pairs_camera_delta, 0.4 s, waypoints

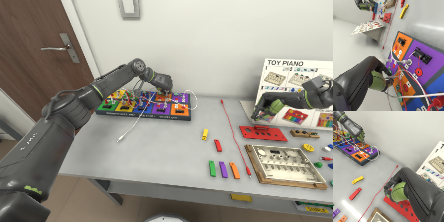R 334 21 470, -36 72 59, -13 -66 74, 0, tips 13 39 123, 19 49 125, 6 43 68, -10 41 61, -21 40 55. L 1 -102 691, 15 26 95, -97 -12 19, 0, tips 15 -36 124, 16 -58 125, 7 -45 64, -10 -43 57, -21 -41 52. Base. Head 6 42. Camera 465, 0 -74 -67

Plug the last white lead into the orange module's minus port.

R: position x=+0 y=+0 z=+0 grip=+1 thumb thumb_x=+0 thumb_y=+4 thumb_z=-1 index index_x=+0 index_y=+2 index_z=+0 middle middle_x=+0 middle_y=+0 middle_z=+0 ring ring_x=+0 ring_y=+0 ring_z=+0 little little_x=+0 little_y=+0 little_z=+0 | L: position x=-1 y=+4 z=+4 rotation rx=+1.3 ry=-0.6 rz=+0.6 thumb thumb_x=+1 thumb_y=-6 thumb_z=-2 index index_x=+1 index_y=+6 index_z=-2 middle middle_x=+0 middle_y=+0 middle_z=+0 ring ring_x=+0 ring_y=+1 ring_z=-1 little little_x=+0 little_y=+0 little_z=+0 | base forward=+0 left=+0 turn_left=+0.0
